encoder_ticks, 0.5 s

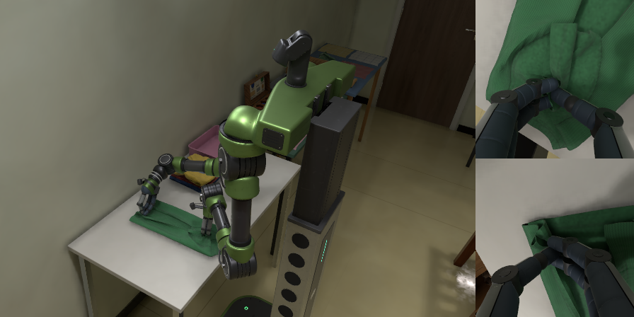R joints -13 29 50 71 -70 89, 616 67 31, 0 47 -88, -11 -88 -47, 0, tips 0 -2 143, 12 0 146, -12 -1 145. L joints -42 -16 117 7 -72 155, 317 21 36, 0 21 -98, 42 -89 -19, 0, tips 0 4 141, 12 -5 145, -12 -6 144. Torso joints 649. Base. Camera -401 1190 1328, 38 -74 -55, -86 -50 8
1901,2373,2619,2851,1249,3057,0,0,-2,143,12,0,146,-12,-1,145,1570,1864,3381,2133,1225,3807,0,0,4,141,12,-5,145,-12,-6,144,649,0,0,2048

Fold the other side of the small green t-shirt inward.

1879,2376,2656,2759,1259,3125,22,0,-23,146,12,19,147,-12,18,147,1583,1856,3390,2156,1237,3795,23,0,22,146,12,-19,147,-12,-20,147,649,0,0,2048
